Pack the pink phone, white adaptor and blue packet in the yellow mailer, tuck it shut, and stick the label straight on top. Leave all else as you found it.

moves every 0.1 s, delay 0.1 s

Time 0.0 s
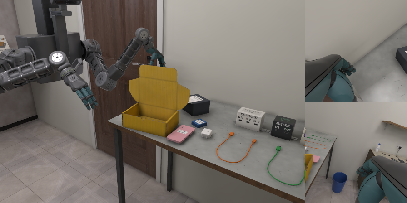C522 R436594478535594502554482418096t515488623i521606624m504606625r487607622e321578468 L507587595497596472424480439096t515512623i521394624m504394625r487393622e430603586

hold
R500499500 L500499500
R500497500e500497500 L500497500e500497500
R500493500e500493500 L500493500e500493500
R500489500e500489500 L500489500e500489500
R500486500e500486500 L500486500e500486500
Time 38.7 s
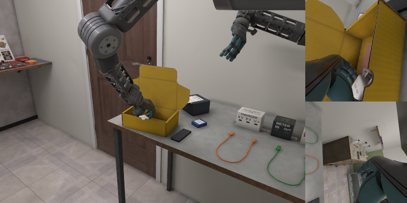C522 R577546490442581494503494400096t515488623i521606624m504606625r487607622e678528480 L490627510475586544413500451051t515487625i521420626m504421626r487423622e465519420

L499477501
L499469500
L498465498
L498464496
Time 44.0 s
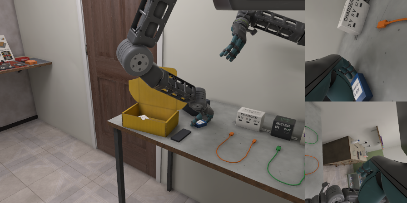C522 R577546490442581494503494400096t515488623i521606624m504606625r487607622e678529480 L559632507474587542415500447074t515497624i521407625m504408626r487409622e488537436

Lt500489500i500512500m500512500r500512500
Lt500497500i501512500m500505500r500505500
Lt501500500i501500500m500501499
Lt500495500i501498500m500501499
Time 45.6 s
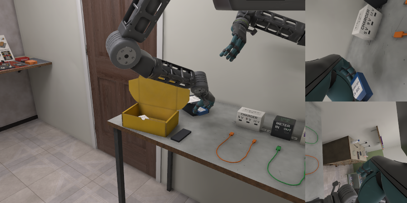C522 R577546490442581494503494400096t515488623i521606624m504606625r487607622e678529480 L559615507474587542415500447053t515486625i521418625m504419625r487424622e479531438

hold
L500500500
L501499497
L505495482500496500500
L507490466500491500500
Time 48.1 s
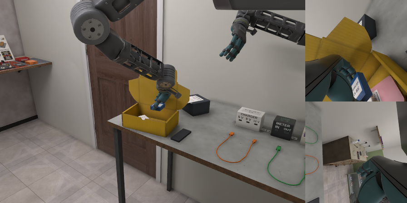C522 R577546490442581494503494400096t515488623i521606624m504606625r487607622e678528480 L508608500455587522456500410053t514486625i521418626m504418626r487424622e459512424

L501532502
L501529501
L500524500
L500518500t501489499
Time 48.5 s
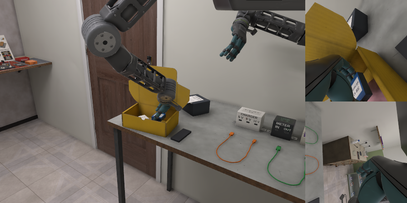C522 R577546490442581494503494400096t515488623i521606624m504606625r487607622e678529481 L508621501455587522456500410053t514486625i521418626m504418626r487424622e466520424

L500513500
L500511500
hold
L500502500
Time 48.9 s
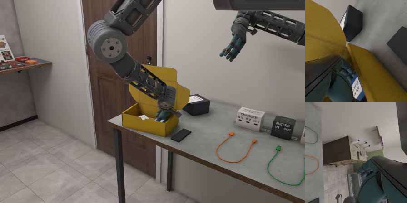C522 R577546490442581494503494400096t515488623i521606624m504606625r487607622e678529481 L508628501455587522456500410053t515486625i521418626m504418626r487424622e469524424

hold
hold
Lt500492499i500504500m500505499
L500499500t500497500i500501500m500502500
Lt500501500i500499500m500499500r500499500
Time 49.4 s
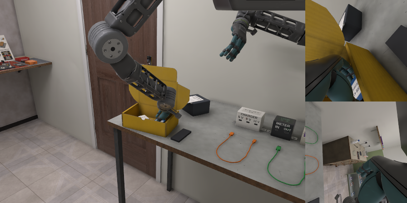C522 R577546490442581494503494400096t515488623i521606624m504606625r487607622e678529481 L508629501455587522456500410053t515486625i521418626m504418626r487424622e470524424

L500499500t500503500i500497500m500497500r500496500
L500498500t500505500i500495500m500495500r500494500
L500497500t500510500i500491500m500491500r500486500
L500493500t500507500i500495500m500494499r500489500
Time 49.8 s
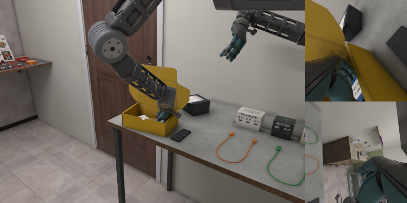C522 R577546490442581494503494400096t515488623i521606624m504606625r487607622e678529481 L508628501455587522456500410060t515490625i521415626m504415626r487420622e469524424

L500487500
L499478500
L499470500
L499465498e481479502
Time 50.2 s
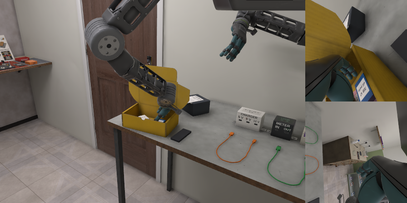C522 R577546490442581494503494400096t515488623i521606624m504606625r487607622e678529481 L508624501455587522456500410072t515497625i521410626m504409625r487410622e466521424

L498463496
L497462494
L496465493
L498478495
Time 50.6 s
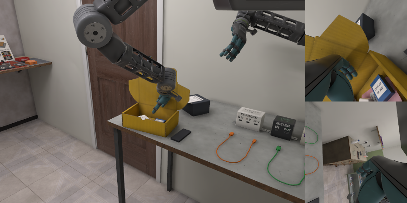C522 R577546490442581494503494400096t515488623i521606624m504606625r487607622e678529480 L508607500455587522456500410072t515497625i521410626m504409625r487409622e458511424

L499492498
hold
hold
hold
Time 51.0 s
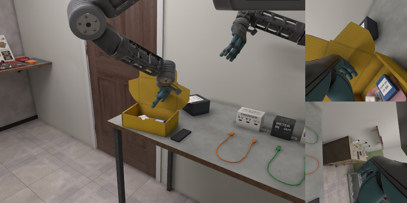C522 R577546490442581494503494400096t515488623i521606624m504606625r487607622e678529480 L507601498455587522456500410072t515497625i521410626m504409625r487409622e456507424

hold
R500498500 L500498500
R500491500e500491500 L500492500e500492501
R500483500e500482500 L500483500e500483501
R500476500e500477500 L500476501e500477501
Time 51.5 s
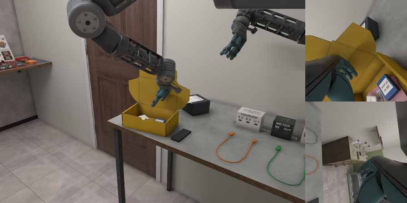C522 R577545490442581493503494400096t515488623i521606624m504606625r487607622e678528481 L507600498455587522456500410072t515497625i521410626m504409625r487409622e455506424

R500474500e500477501 L500474500e499476500
R500475500e500478501 L500475500e499477500
R500479500e500479500 L500478500e500479500
R500483500e500480499 L500483500e502482500
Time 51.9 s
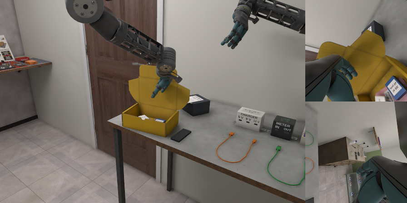C522 R577533490442581494503494400096t515488623i521606624m504606625r487607622e678518481 L507588498455587522456500410072t515497625i521410626m504409625r487409622e455496424

R500490500e500484498 L500490500e503487500
hold
hold
hold
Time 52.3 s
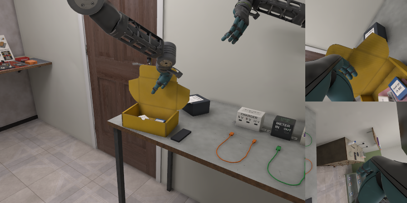C522 R577530490442581493503494400096t515488623i521606624m504606625r487607622e678512480 L507585498455587522456500410072t515497625i521410626m504409625r487409622e456490424

hold
L502498498501501500500
L515491492504506496500
L529484485509512492500
L540481482511517489500
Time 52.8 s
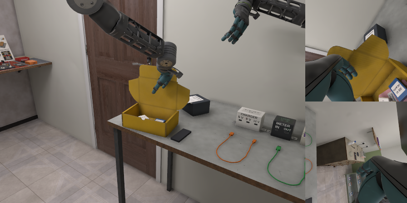C522 R577530490442581494503494400096t515488623i521606624m504606625r487607622e678512480 L508584498456587524455501411072t515497625i521410626m504409625r487409622e455489423

L546481483512521488500
L548483489511523489500
L549486493510524491500
L549490501509525492500
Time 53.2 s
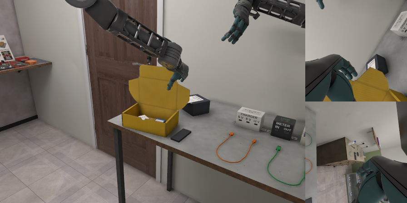C522 R577530490442581494503494400096t515488623i521606624m504606625r487607622e678512480 L529576492482585549433525431072t515497625i521410626m504409625r487409622e454487419

L548492508508526494500e507515511
L547495516506527496500
L545497523505527498500
L543500530503527500500
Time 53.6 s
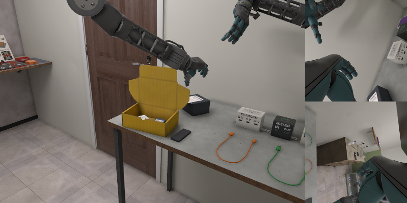C522 R577530490442581494503494400096t515488623i521606624m504606625r487607622e678512480 L550572495510580560415538463072t515497625i521410626m504409625r487409622e457493423

L541501537502526502500
L538502543501525504500
L534503546500524506500
L529504549500522507500
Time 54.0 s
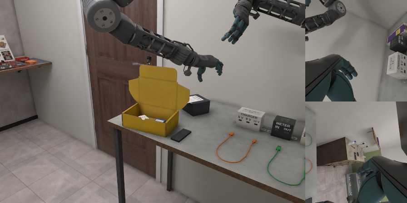C522 R577530490442581494503494400096t515488623i521606624m504606625r487607622e678512481 L568573509530578555407536498072t515497625i521410626m504409625r487409622e465504437

L526505550499520508500
L522506551499518509500
L519505552498516509500
L515505548498513509500
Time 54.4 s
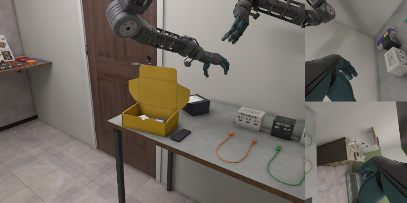C522 R577530490442581494503494400096t515488623i521606624m504606625r487607622e678512481 L579575530535582545407526526072t515497625i521410626m504409625r487409622e479510460

L512504541499510508500
L506502524499506505500
hold
hold
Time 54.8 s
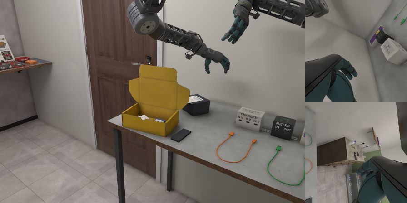C522 R577530491442581494503494400096t515488623i521606624m504606625r487607622e678512480 L584577546533587537410517540072t515497625i521410626m504409625r487409622e493508477

L500501499
hold
B503504496
B509511489
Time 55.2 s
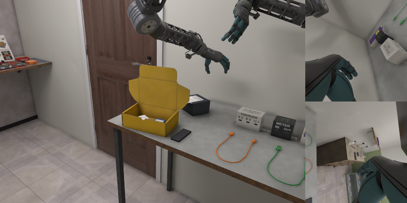C522 R577530490442581494503494400096t515488623i521606624m504606625r487607622e678512480 L584577546533587537410517540072t515497625i521410626m504409625r487409622e494508477

B516519481
B522526473
B527534466
B531541460
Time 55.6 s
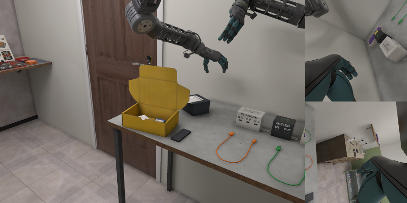C522 R573530496442581496498494400096t515488623i521606624m504606625r487607622e673512481 L583577552535587536412517544072t515497625i521410626m504409625r487409622e489508487

B534547455
B536552451
B536557448
B535561446
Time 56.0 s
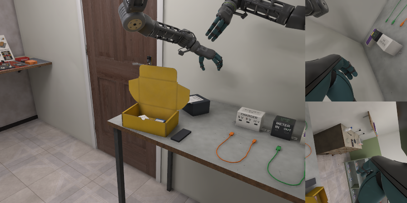C522 R563530511442581504485494401096t515488623i521606624m504606625r487607622e660512483 L579577564539587531418517555072t515497625i521410626m504409625r487409622e478508512

B533563446
B530563447
B526561449
B522557451
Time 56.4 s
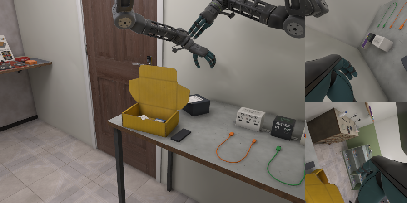C522 R549530527443581513470494405096t515488623i521606624m504606625r487607622e641512485 L574577578543587524428517567072t515497625i521410626m504409625r487409622e465508542

B518553456
B515547461
B511539468
B507531475
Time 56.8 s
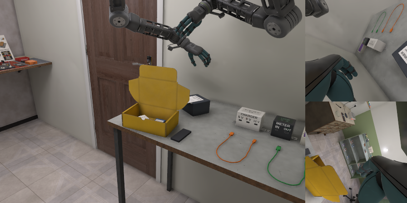C522 R538530540445581520457494410096t515488623i521606624m504606625r487607622e623512485 L569577586546587518437517576072t515497625i521410626m504409625r487409622e457508565

B504521483
B503511491
hold
hold
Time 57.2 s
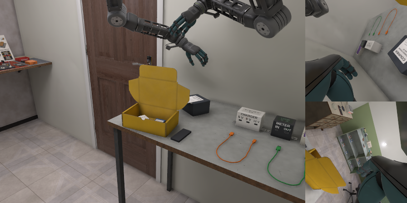C522 R533530544446581523453494412096t515488623i521606624m504606625r487607622e615512486 L567577589547587516442517579072t515497625i521410626m504409625r487409622e454508575

hold
hold
hold
hold
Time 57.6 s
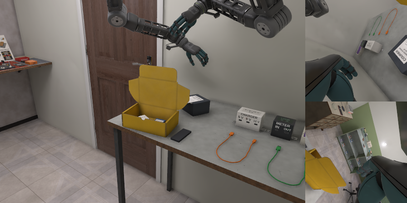C522 R533530544446581523453494412096t515488623i521606624m504606625r487607622e616512486 L567577589547587516442517579072t515497625i521410626m504409625r487409622e454508575

R508508485t500511501i500489501m500488500r500488500 L487498495502502501500t500489500i500511500m500512500r500511500
R517516470500500501500 L473495490503505501500
R522522460500501502500t500513501i500487500m500488500r500489500 L461495485504507502500t500490500i500510500m500512500r500511500
R523523459501501502500t500512500i500489500m500488500r500488500 L458494485504508502500t500492500i500505500m500505500
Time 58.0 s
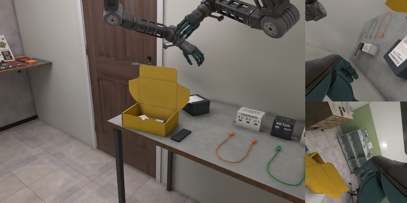C522 R538534536446581524452494412082t515498624i521595625m504595625r488596622e619511478 L560576587547587516445514582053t515488625i521420626m504420625r487419622e448507575

R523525459501501502500t500512500i500488500m500488500r500488500 L455494486505509502500t500498500i500505500m500505500r500505500
R522525459501500502500t500511500i500488500m500488500r500489500 L452494485505510502500t500498500
R520524462t500511500i500489500m500489500r500489500 L450494485505511502500t500499500m500501500
R518524465501500501500t500503500i500498500m500499500r500494500 L449495485504512502500t500493499i500505499m500502500
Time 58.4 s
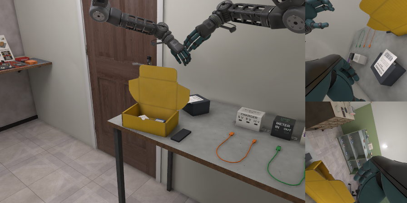C522 R547544520443578526452494413052t515512625i521579625m504581625r488581622e627505457 L541573580546587517456506590043t515483625i521425626m504426625r487425622e432502575

R515523469501500501500t501513498i500493499m500497499r500495500 L448496486504512503500t500498500i500502500m500501500
R513522472501500501500t500503500i500498500m500497500 L448496486504513503500i500499500m499500500
R510520477501500501500t500502500i500497500m500498500 L448497486504513503500m500499500
R508520481501500501500t501511498i500492499m500494499 L449498486503514502500
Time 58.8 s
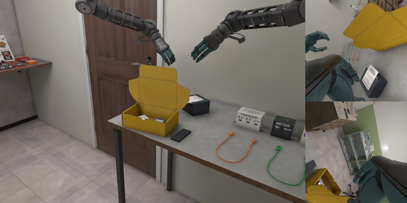C522 R553554507442577527452494413038t515521624i521574625m504576625r488575622e631496443 L519571574546588514473498596039t515480625i521427626m504426625r487425622e416493573

R505519485501500501500t500499500i500501500m500499500 L449500485502514502500
R502519488502500501500 L449500485502515502500
R500519492502499500500t499493501 L449501483502516503500
R498519496502499500500 L450502481501517503500
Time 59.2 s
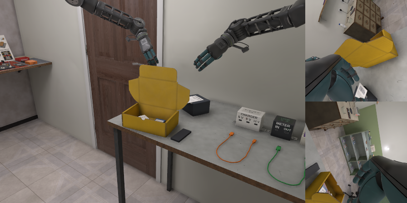C522 R555562501441575529452495413038t515521624i521574625m504574625r488575622e632492438 L497571567546588508494494600040t515481625i521426625m504426625r487425622e404483569

R495518499502499500500 L452503478500518502500
R493519500502499500500 L454504474499518502500
R492520502502498499500 L458506471498519502500
R492522502502497499500 L462507467498519501500
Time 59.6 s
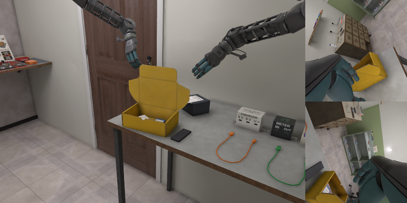C522 R553570501440574530453498412040t515520624i521575625m504574625r488575622e629496438 L477572556544590497520494598040t515481625i521426625m504426625r487425622e396474566

R493521501502497499500 L470507466497517501500
R494519500502497499500 L479506469496514501500
R497512500 L490504481498508501500
L496502493499503500500
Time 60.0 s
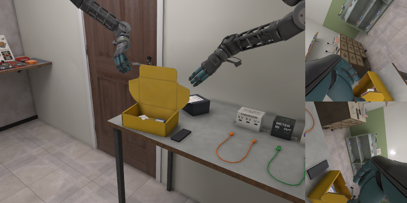C522 R550577501440574529457501410040t515520624i521575625m504574625r488575622e625501440 L466575544541590484540498591040t515481625i521426625m504426625r487425622e394472564

hold
hold
R495507503t500505500i500495500m500495500r500495500 L505509498t500494500i500505500m500505500r500506500
R489514506 L510518497
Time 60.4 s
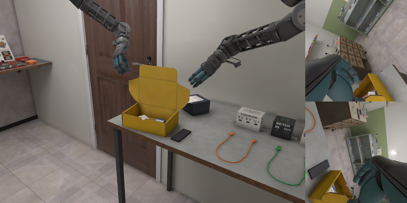C522 R550578501440574529457501410039t515520624i521574625m504574625r488575622e625502441 L465575542541590482543499590040t515481625i521426625m504426625r487425622e394472564

R485517507t500505500i500495500m500495500r500495500e484517506 L512522495t500494500i500505500m500505500r500506500
R486517507t500504500i500495500m500495500r500494500 L511521496t500495500i500506500m500505500r500506500
R486517506t500504500i500495500m500495500r500495500 L511521495t500495500i500505500m500505500r500506500
R487516507t500504500i500495500m500495500r500494500 L511520496t500495500i500506500m500505500r500506500
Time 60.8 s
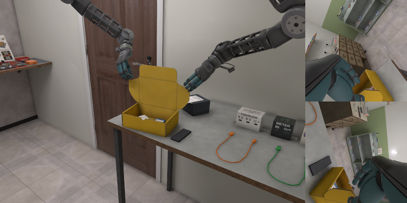C522 R544586504440574529457501410026t515526624i521567625m504567625r488567622e619508443 L470584540541590482543499590024t515473625i521433626m504433625r487434622e398480564

R492510504t500504500i500495500m500495500r500494500 L507513497t500495500i500506500m500505500r500506500
Rt500504500i500495500m500495500r500494500 Lt500495500i500506500m500505500r500506500
Rt500504500i500495500m500495500r500494500 Lt500495500i500506500m500505500r500506500
Rt500504500i500495500m500495500r500494500 Lt500494500i500506500m500505500r500506499
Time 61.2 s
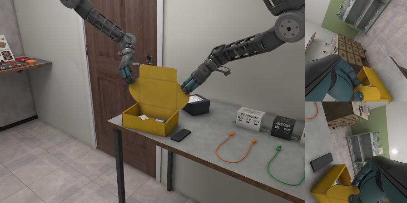C522 R541589505440574529457501410015t515531624i521561625m504561625r488559622e616511446 L473589539541590482543499590012t515467625i521441626m504439625r487442622e401486564

Rt500504500i500495500m500495500r500494500 Lt500494500i500506500m500505500r500506499
Rt500504500i500495500m500495500r500494500 Lt500494500i500506500m500505500
Rt500505500i500494500m500495500 Lt500499500m500505500r501500500
Rt500505500i500495500m500495500r500498499 Lt500494498i500504498m500501499r501501500
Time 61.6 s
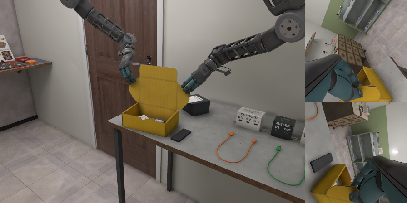C522 R541589505440574529457501410004t516536624i521555626m504554625r487553622e616511445 L473589539541590482543499590001t515462625i521446626m504446626r487447622e401485564

Rt499505500r500500499 Lt501487495i500506497m500501498
Rt500506498i500496498m500499499r500498499 Lt501481493i499509496m500502498r500502499
R499500499500502500500t501512495i499493497m500497498 L500500499500498500500t501481492i499511495m500504498r500503499
R496501495501512500500t502517493i499490496m500496497 L498500494501489500500t501482493
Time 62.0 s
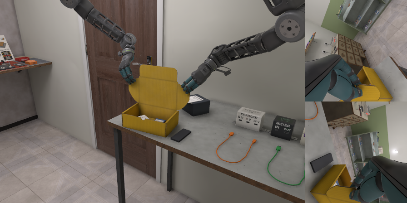C522 R541589505440574530457501410000t515538625i521552626m504552626r487552622e616511445 L473589539541590482543499590000t515460624i521447626m504446625r488447622e401486564

R492501489502522500500r501497499 L496500488501479499500
R489501485502527500500t502517494i499490496m501495498 L495501484501473499500
R489501487502528500500 L497501485501472498500
R488501489502528500500 L499501485501472498500
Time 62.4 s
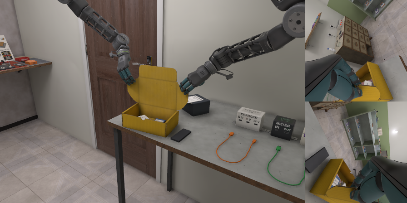C522 R538589502452574548432503427000t515538624i521551625m504552625r488551622e616507435 L471589535545589497514497599000t515460624i521448625m504447624r487447622e396481561

R487502489503528501500 L500501484501472498500
R486502491503528501500 L502501484501472498500i499510496m500503499r501504498
R485502492502528501500 L503502484501472497500
R485502493502529501500 L505502486501472497500
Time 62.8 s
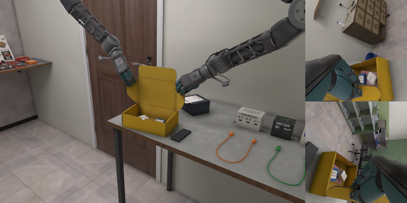C522 R535590499471572564411504455000t515538624i520550625m505551625r488552622e612501421 L471589530545588514479495598000t515460624i521448625m504447624r488447622e391476557

R485502495503528501500 L506502487501473497500
R488502497503522501500 L506501490500478497500e494505479
R491502498502516501500 L506501492500484497500e491506469
R493501499501514500500 L505501494500487498500e489507462
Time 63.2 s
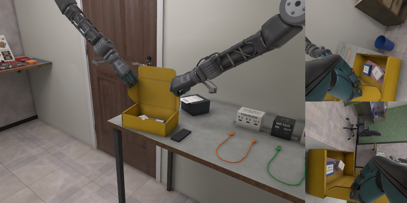C522 R530590497498569573400504494000t515538624i520550625m505551625r488552622e600499411 L473590525539586532442496581000t515460624i522447625m504447625r488447622e389476551

R492501499501513500500t503518493i500493497 L505501494501487498500e491506458
R491502500501515501500 L506501494501486498500e491506449
R491502500502517501500 L507501493501483497500e494506436
R489502500502520501500 L506502492500481497500e498506424
